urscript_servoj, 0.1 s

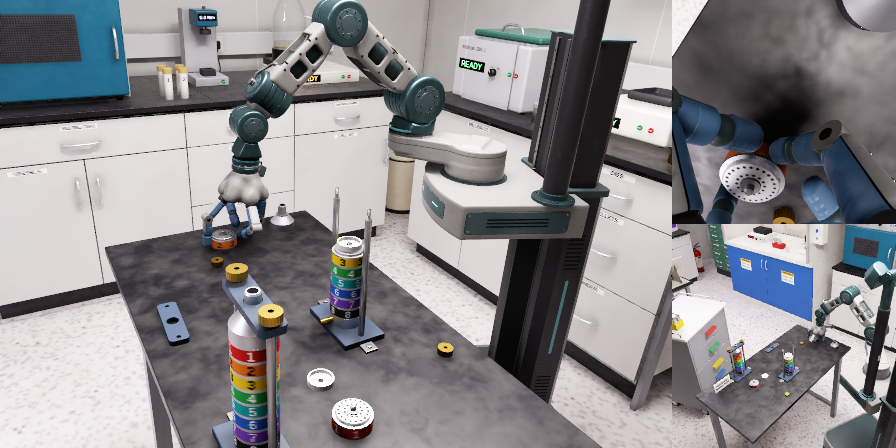R joints 33 -52 43 99 -1 32 -94, 613 55 16, 10 4 -99, -40 92 0, 47, tips 0 -33 128, -4 0 148, 0 33 127, -75 0 158. Torso joints 580. Base. Camera 539 1201 573, -11 -90 -42, -99 11 4
servoj([0.5761, -0.9085, 0.7483, 1.7287, -0.0101, 0.5552, -1.6402])
rq_move(181)
set_thumb([0.000, -0.033, 0.128])
set_index([-0.004, 0.000, 0.148])
set_middle([0.000, 0.033, 0.127])
set_ring([-0.075, 0.000, 0.158])
set_torso([0.580])
set_base([0.000, 0.000, 0.0000])

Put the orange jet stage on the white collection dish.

servoj([0.5766, -0.9252, 0.6704, 1.7596, -0.0082, 0.6010, -1.6249])
set_index([-0.012, 0.000, 0.141])
set_ring([-0.067, 0.000, 0.159])
